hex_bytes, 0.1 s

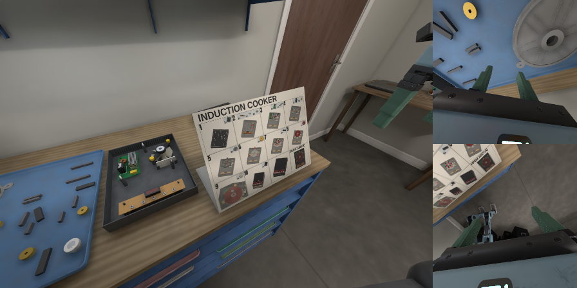R 380 148 249, 0 100 0, 99 0 13, 110. L -678 353 250, 6 97 24, -97 1 23, 53. Base. Camera 1302, 0 65 76, 100 0 0

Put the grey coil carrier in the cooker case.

8008008008008008000008B78E97D77DF8037A1853800800800
